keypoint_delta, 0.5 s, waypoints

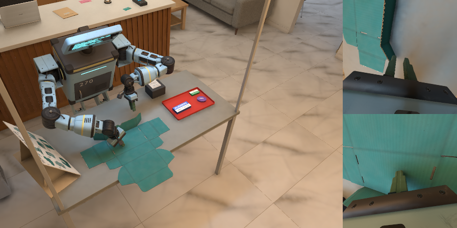R -254 1343 1098, 29 94 19, -59 33 -74, 0. L -208 1260 1343, 14 97 -21, -57 25 78, 20. Base. Camera 2178, 3 70 72, 100 -4 0

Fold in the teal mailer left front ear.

R500511501498500499497500499 L532576489500501501499501500 B500500500
